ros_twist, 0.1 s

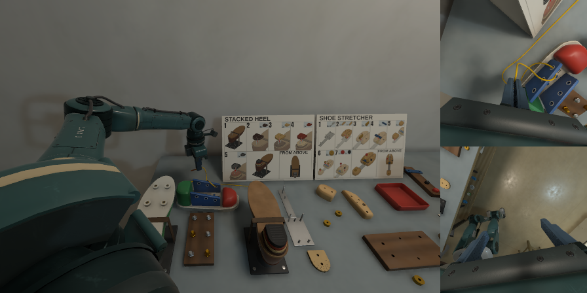R 268 -398 401, 0 0 -100, 0 -100 0, 110. L 437 503 106, 0 0 -100, -38 -93 0, 3. Base. Head 43 34. Camera 94 60 587, 60 56 -56, 68 -73 0

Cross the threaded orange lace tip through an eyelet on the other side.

right_twist: {linear: {x: 0.000, y: 0.000, z: 0.000}, angular: {x: 0.00, y: 0.00, z: 0.00}}
right_gripper: {position: 0.110}
left_twist: {linear: {x: 0.014, y: -0.112, z: 0.023}, angular: {x: 0.00, y: 0.00, z: 1.52}}
left_gripper: {position: 0.000}
cmd_vel: {linear: {x: 0.000, y: 0.000}, angular: {z: 0.00}}
head: {pan: 0.00, tilt: 0.00}
